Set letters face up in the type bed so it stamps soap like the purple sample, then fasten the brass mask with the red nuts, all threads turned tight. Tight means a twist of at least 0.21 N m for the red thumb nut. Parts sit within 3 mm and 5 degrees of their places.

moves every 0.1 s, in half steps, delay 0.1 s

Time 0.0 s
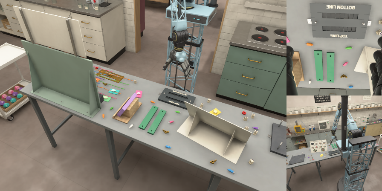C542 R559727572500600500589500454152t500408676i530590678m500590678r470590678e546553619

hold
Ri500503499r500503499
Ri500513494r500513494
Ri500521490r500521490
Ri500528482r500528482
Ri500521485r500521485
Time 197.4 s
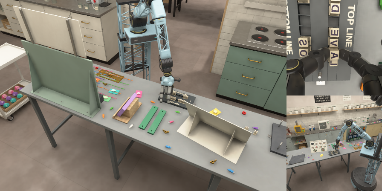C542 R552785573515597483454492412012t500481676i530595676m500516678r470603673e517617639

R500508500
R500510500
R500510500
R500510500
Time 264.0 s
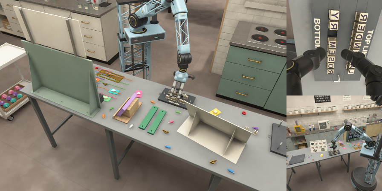C542 R571775580496600491459491409027t500473676i530625657m500523678r470625657e554619659

R383446520503470503500
R372468526503464505500
R369486528503462505500
R369494528501460504500
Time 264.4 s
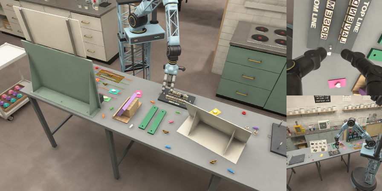C542 R548763584496600491479491403026t500474676i530625657m500523678r470624657e538604662

R366500527501460504500
R368500527501462506500
R371500528501464506500
R380500528501466504500
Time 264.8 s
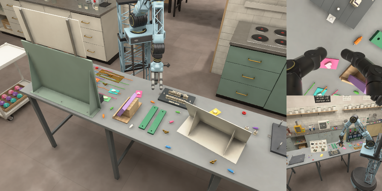C542 R520762590495599490509491401026t500474676i530625657m500523678r470624657e518597661

R384500525501468504500
R391500522499468504500e428486501
R397500521499470504500e432490504
R400500520499472504500e438492505
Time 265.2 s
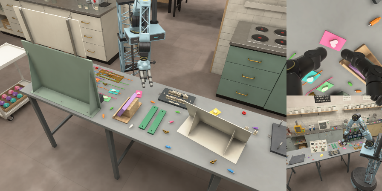C542 R495762596495599489534491406026t500474676i530625657m500523678r470624657e500593661

R400500520499472504500e446492505
R401500522500472502500e448494505
R404500520500472502500e448496505
R406500519499472504500e447496507
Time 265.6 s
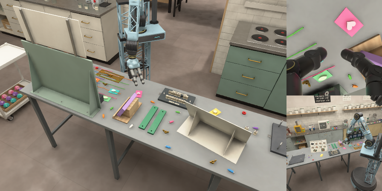C542 R473762600496599487554491416026t500474676i530625657m500523678r470624657e487591662

R410500518497472503500e447496507
R414500519498474502500e447498507
R414498519498476502500e447500509
R415500517497476503500e445500511
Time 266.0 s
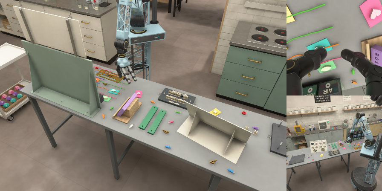C542 R454762604497599485570491429026t500474676i530625657m500523678r470624657e475591663

R430500514499478504500e453502510
R463500509e474502505
R491500502500498500500e496500501
hold
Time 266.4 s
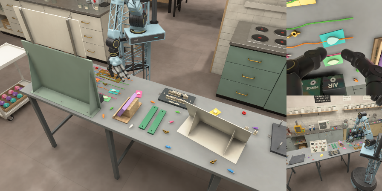C542 R440762607498599483580492440026t500474676i530625657m500523678r470624657e465591666

hold
hold
R468500507500490502500
R435500515498480502500e444502515
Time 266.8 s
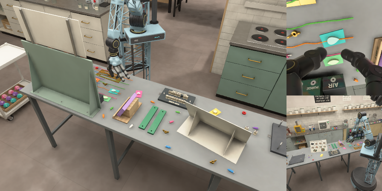C542 R440762607498599483579491440026t500474676i530625657m500523678r470624657e466591665

R417500517498476500500e428504522
R419500516498476500500
R421500516498476502500
R421500518498476502500
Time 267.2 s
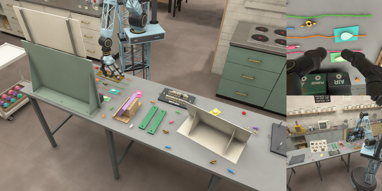C542 R425762610500598482588491454026t500474676i530625657m500523678r470624657e452592669

R414500519496476501500
R410500520496474501500
R404498520496474499500
R400500520498472500500
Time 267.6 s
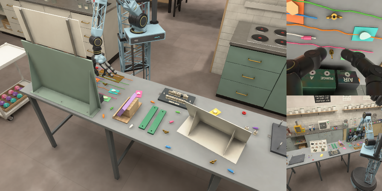C542 R406762614502598480596492472026t500474676i530625657m500523678r470624657e436594677

R391500522498474502500e429524534
R382500524496478501500e429528534
R374500524496484499500
R369500528498492500500
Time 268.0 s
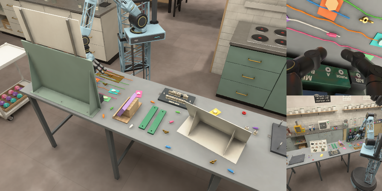C542 R383762618506598479599492491026t500474676i530625657m500523678r470624657e420599685

R368500527500496502500
R368500527
R368500527
R368500527
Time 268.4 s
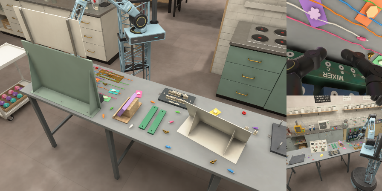C542 R355762624508597479600491496026t500474676i530625657m500523678r470624657e406608690

R370500526e447552509
R370500526e447556507
R368502525e445564509
R365502529e443570510
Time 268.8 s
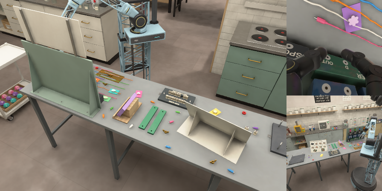C542 R326762630508597479599491496026t500474676i530625657m500523678r470624657e394619693

R369506528
R370512524
R383526522
R404542519
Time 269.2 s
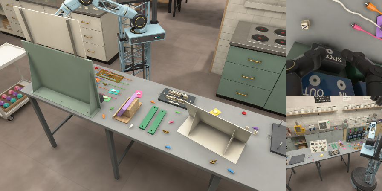C542 R298763636508597479599491496026t500474676i530625657m500523678r470624657e381637695

R438548511
R471546504
R492532500
hold
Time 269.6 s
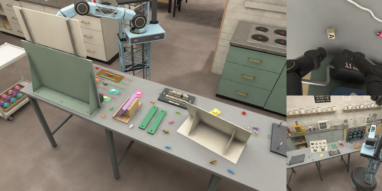C542 R283773639508597479599491495026t500474676i530625657m500523678r470624657e373655696

hold
hold
hold
hold
